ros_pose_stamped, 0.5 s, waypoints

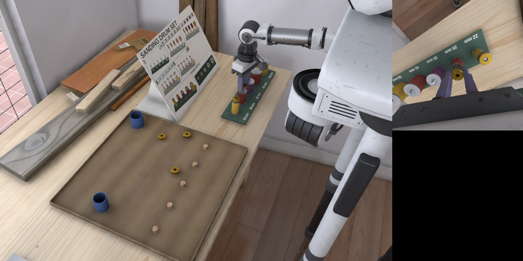R 544 -362 103, 0 0 -100, 23 97 0, 26. Base. Camera 195 713 952, 32 -63 -70, -89 -46 1
pose: {position: {x: 0.5438, y: -0.3623, z: 0.1029}, orientation: {x: -0.115, y: -0.993, z: 0.001, w: 0.001}}
gripper: {position: 0.0262}
base: {forward: 0.0000, left: 0.0000, turn_left: 0.000}

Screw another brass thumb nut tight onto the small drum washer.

pose: {position: {x: 0.5438, y: -0.3623, z: 0.0929}, orientation: {x: -0.115, y: -0.993, z: -0.002, w: -0.001}}
gripper: {position: 0.0000}
base: {forward: 0.0000, left: -0.0003, turn_left: 0.000}
